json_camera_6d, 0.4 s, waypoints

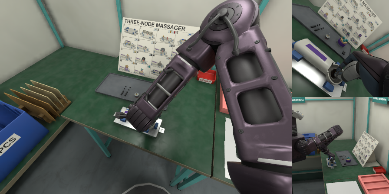R 12 96 532, 0 65 76, 37 -70 61, 0, tips 13 32 104, 14 46 106, 5 37 62, -8 34 55, -18 33 50. Base. Camera 1315, 0 -65 -76
{"arm": {"position": [0.012, 0.096, 0.532], "rotation": [-0.930, -0.278, 0.242, 0.368, -0.705, 0.606], "gripper": 0.000, "thumb": [0.013, 0.032, 0.104], "index": [0.014, 0.046, 0.106], "middle": [0.005, 0.037, 0.062], "ring": [-0.008, 0.034, 0.055], "little": [-0.018, 0.033, 0.050]}, "base": [0.000, 0.000, 0.000]}

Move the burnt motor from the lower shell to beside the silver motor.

{"arm": {"position": [0.012, 0.089, 0.524], "rotation": [-0.930, -0.278, 0.242, 0.368, -0.705, 0.606], "gripper": 0.000, "thumb": [0.013, 0.033, 0.104], "index": [0.014, 0.045, 0.105], "middle": [0.005, 0.037, 0.062], "ring": [-0.008, 0.034, 0.054], "little": [-0.017, 0.033, 0.049]}, "base": [0.000, 0.000, 0.000]}
